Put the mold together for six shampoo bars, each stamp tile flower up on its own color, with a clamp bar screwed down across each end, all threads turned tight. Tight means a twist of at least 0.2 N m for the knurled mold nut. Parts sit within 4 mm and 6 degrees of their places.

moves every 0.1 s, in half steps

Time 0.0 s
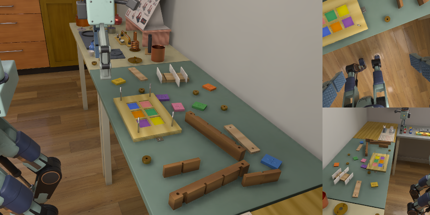C531 R468572417501600501530500404138e387474435

hold
B504501501
B513505503
B525509505
B536514508
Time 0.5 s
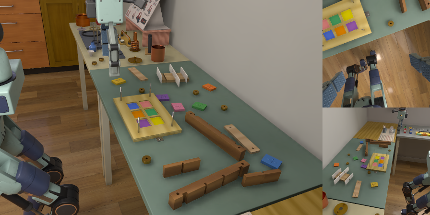C531 R474572422501600501531500405138e391474439

B546517511
B553520512
B557521513
B558522513
B556521512
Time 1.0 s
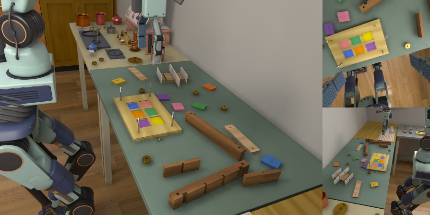C531 R500572448501600501535500406138e415474459

B551520511
B544517510
B535513508
B523508506
B511504503
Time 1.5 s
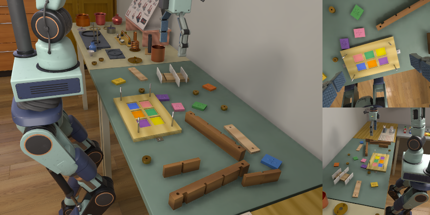C531 R516572465500600500538500408138e433474476

hold
hold
hold
hold
hold
hold
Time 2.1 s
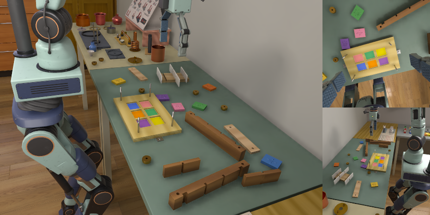C531 R516572465501600501538500407138e433474476

R505504509500500500460
R516512522500498500460
R537536548500494500460
R556562577500490500460
R570582596500488500460
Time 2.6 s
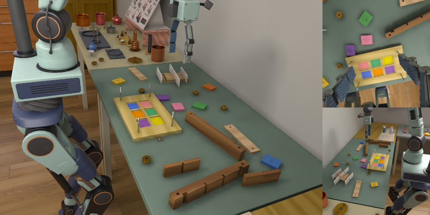C531 R525582478500600500543500410093e442476478

R575588605500488500470
R578590608500488498500
R578590608500488498500
R576590607500488498500
R578592610500488498500
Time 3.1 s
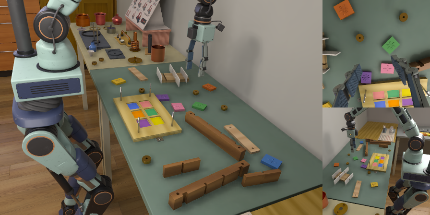C531 R546607507499600500553500415071e469491489

R580594610500488498500
R578590608500488496500
R577578605502488496500
R571562599502488496500
R554536573500492496500
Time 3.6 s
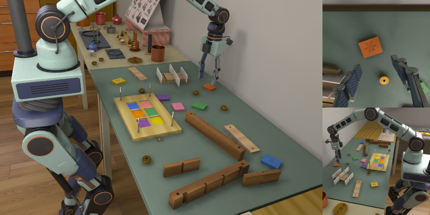C531 R565627534499600500562500421071e490520505

R535514546500494496500
R518502520
R507500507
hold
hold
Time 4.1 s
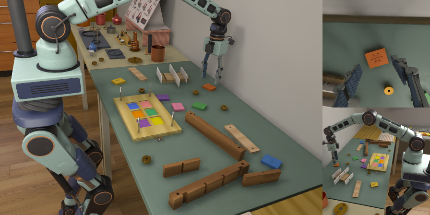C531 R569628539500600500563500422071e492527508

hold
R500504502500498500500
R500512504500496500500
R499526506
R500538504500498502500
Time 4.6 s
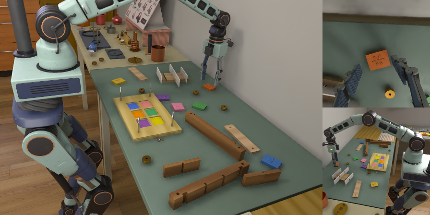C531 R569631540500600500564500424071e493529508

R500536502
R500526500
R502512500
hold
R500502500
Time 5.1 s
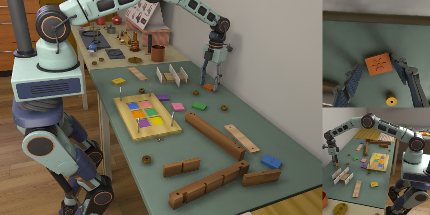C531 R569637540500600500565500424071e494533509

R500500500500500498460
R500500500500500498460
R500500500500500500460
R500500500500500502460
R500500500500500500460
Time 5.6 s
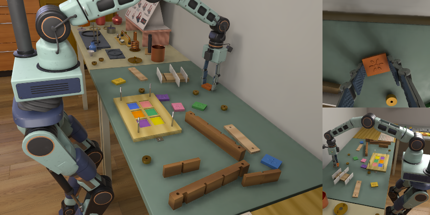C531 R569637540500600500565500424052e494533509

R500500500500500500490
R500500500500500500490
R500500500500500500490
hold
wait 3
R496488498
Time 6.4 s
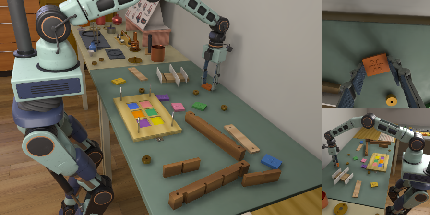C531 R569637540500600500565500424052e494533509

R487470488
R463442468500504500500
R440424447500508500500
R420440428500510502500
R405468417500510502500
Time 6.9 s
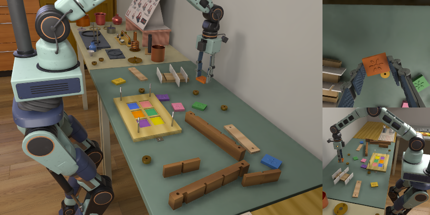C531 R557623529501600500561499421052e485510502

R399488410500512502500
R398496410500512504500
R399500412500512504500
R399500410500512504500
R399500412500512502500
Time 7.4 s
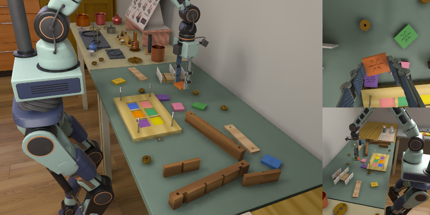C531 R530622505501600501552500415052e468490490

R399500412498512502500
R399500414498512504500
R401500414500512502500
R403504415500510502500
R403510415500510502500
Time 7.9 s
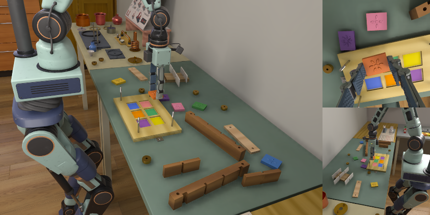C531 R503622481501600501542500409052e452480480

R421524431498510502500
R441534449498508502500
R469526472
R489512489
R498504498
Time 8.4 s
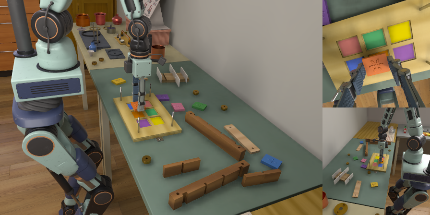C531 R489628469500600500537500407052e451479475

hold
hold
R500502498500500502500
R498504496499500506500
R500512496
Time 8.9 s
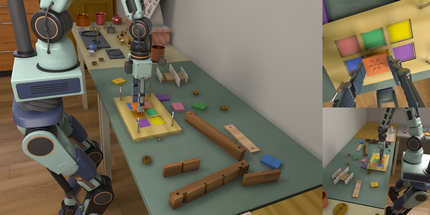C531 R489629468498600500537500407052e452480475

R498518496498500504500
R498520498
R500518500500500500500
R502514500
R500508500
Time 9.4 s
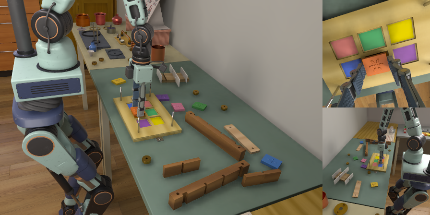C531 R489633468497600499537500407052e458483475

hold
hold
R500504500500500500510
R500504500500500500509
hold
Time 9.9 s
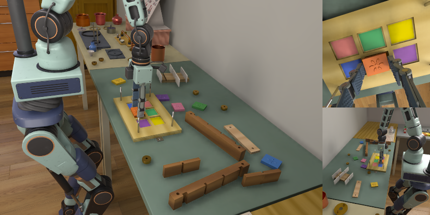C531 R489634468497600500537501407059e458483474

hold
hold
hold
R500486500
R504468500498502500500
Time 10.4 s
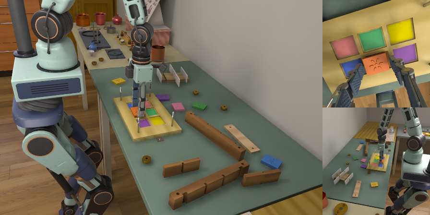C531 R489632468497600499537500407061e457482475

R524442503498508500500
R554420504500516500500
R586428506500528500500
R614450509500538500500
R632476511500542500500
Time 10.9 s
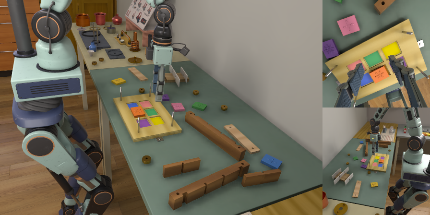C531 R506616469497600499518500402061e452480478

R634494511500544498500
R634502511500544498500
R636502509500544498500
R636502509498544496500
R634502511498544496500
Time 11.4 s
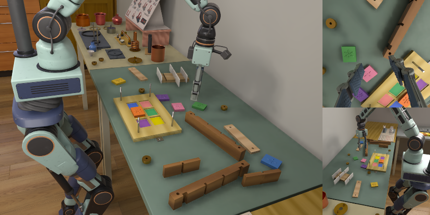C531 R546615473497600500473500404061e474494482

R634502511498544496500
R634504509498544496500
R628502510500542496500
R616502509498538496500
R586502506498528496500
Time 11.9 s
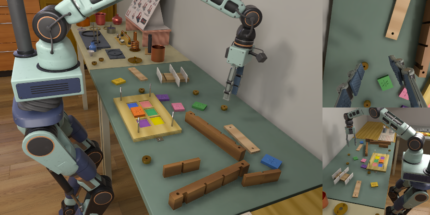C531 R579615476498600500439499421061e494520484

R554504504500516496500
R528500499500508496500
hold
hold
hold
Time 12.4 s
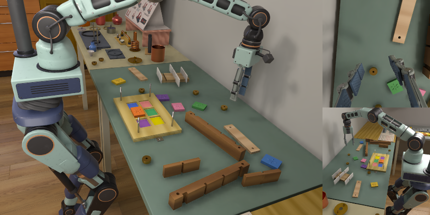C531 R584615476500600500435500424061e499529483

B499499500
B499496500
B499492500
B498487500
B497483500
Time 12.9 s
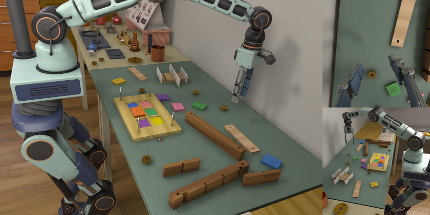C531 R585615472500600500435500424061e499528480

B496479500
B495475500
B495472501
B495469501
B494467500
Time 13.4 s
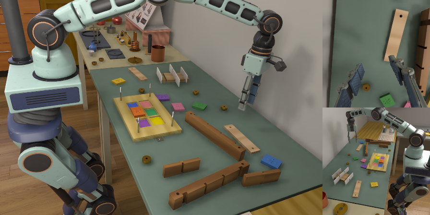C531 R588615457500600500435500424061e502528466

B494465500
B494464501
B493463501
B493463500
B493462500
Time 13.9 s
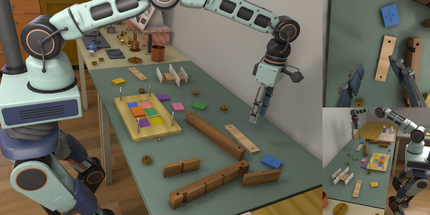C531 R592615437500600500435500424061e506529446

B494464500
B494465501
B494468501
B495470500
B495473500
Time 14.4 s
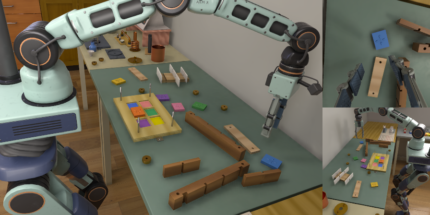C531 R596615420500600500435500424061e510529428

B496476500
B496480500
B497484500
B498489500
B499493500
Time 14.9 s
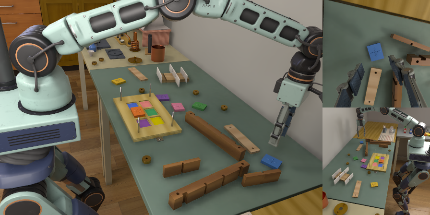C531 R598615411500600500435500424061e512529418

hold
hold
hold
R498504496
R497512490500502500500
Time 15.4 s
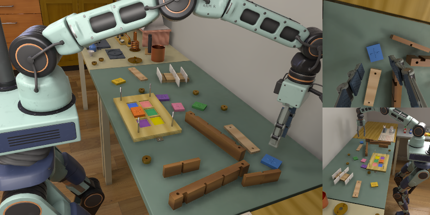C531 R598616410500600500435500424061e512528417

R497536492
R498558498
R500564500
R500550500
R500528500
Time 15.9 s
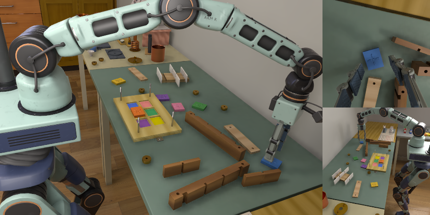C531 R598628409500600500435500424061e514533417

R500510500
hold
R500500500
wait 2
R507506505
R513514508
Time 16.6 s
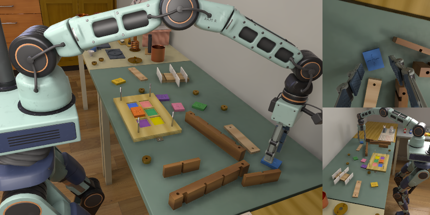C531 R598630410500600500435500424061e515535417

R513528508
R509536505
R506532503
R502520502
hold
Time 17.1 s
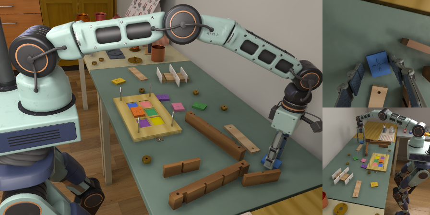C531 R601637411500600500435500424061e517542417

hold
hold
R502500500500500498460
R500500500500500498460
R500500500500500500460
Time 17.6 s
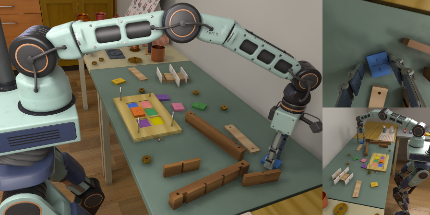C531 R601637411501600500435501424055e517541417

R500500500500500502460
R500502500500500500460
R500502500500500500490
R500502500500500500490
R500502498500500500490
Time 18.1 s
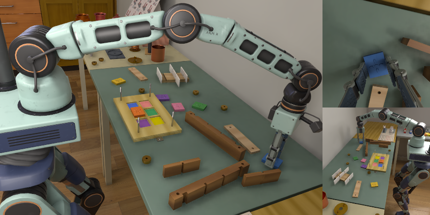C531 R601637411500600500435500424042e517542417

hold
hold
hold
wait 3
R496488504500496500500
R487470509500490500500
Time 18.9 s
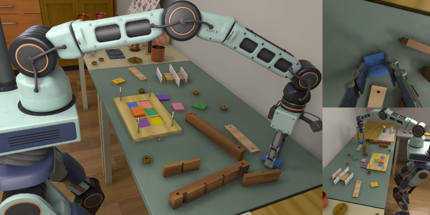C531 R600636411501600500436501423042e516540417

R461436526500474500500
R430412544500456502500
R405404557498442502500
R392414566498430502500
R387444569500426504500
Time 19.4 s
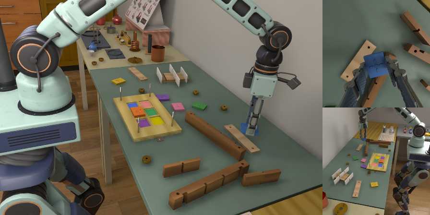C531 R581616423502600500474500403042e500508424

R385474569500426504500
R385494569500426504500
R387498569500426504500
R385500571500424504500
R387500567500426502500
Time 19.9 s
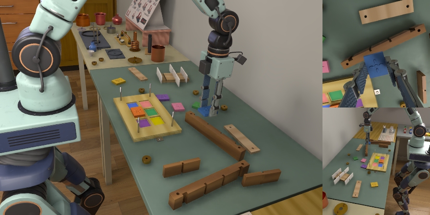C531 R549613442501600499543499410042e481490426

R387500569502426502500
R387500567502426502500
R387500569500426502500
R387500569500426502500
R387506569500426502500
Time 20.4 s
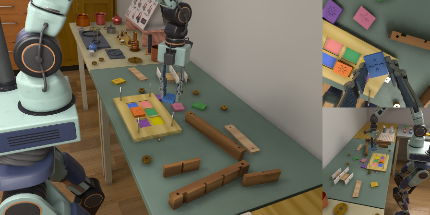C531 R515613462501600500594499466042e465481427

R389516567500428504500
R387538569502428502500
R390558565502430502500
R407562555502440502500
R426556546500450502500
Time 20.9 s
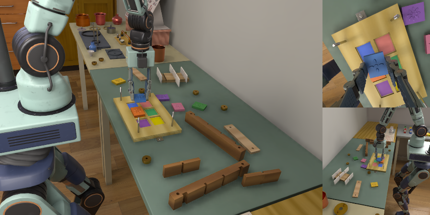C531 R487626479500600500596500529042e462482435

R455536527502470502500
R483514510502490500500
hold
hold
hold
R500500500
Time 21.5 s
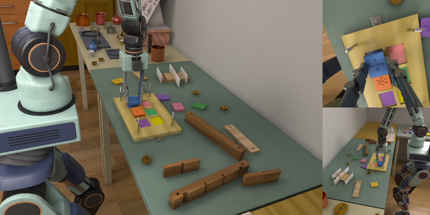C531 R483629482500600500593500537042e464484440

hold
R496502500
R494506499
R494512497
R494518497500500502500
R496520500
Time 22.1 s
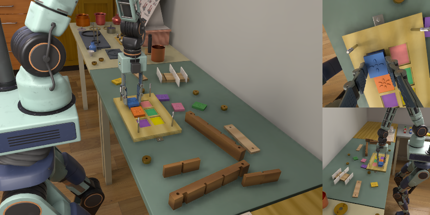C531 R481631481500600500593500537042e465485442

R500518500
R500512500
R500508500
hold
hold
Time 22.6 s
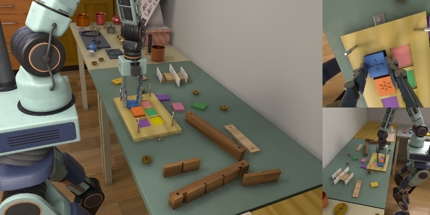C531 R481634481499600500593501537042e466486443

R500502500
R500498500
R500496500
hold
hold
R500498500
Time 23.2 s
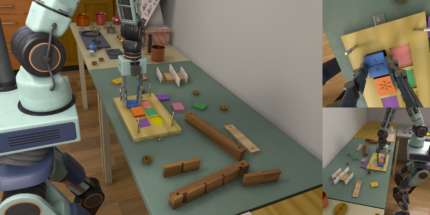C531 R481633481500600500593500537042e466486443

hold
hold
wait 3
R500502498
R500504498
R500508500
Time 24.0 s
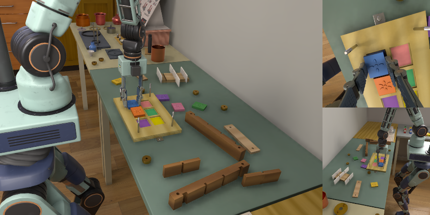C531 R481633481500600500593500537042e466486443

R500508500
R500508500
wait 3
R500504500
R500500500
R500498500
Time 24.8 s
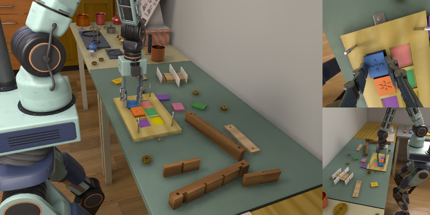C531 R481634481500600500593500537042e466486443

R500496500
hold
hold
hold
R502500502
hold
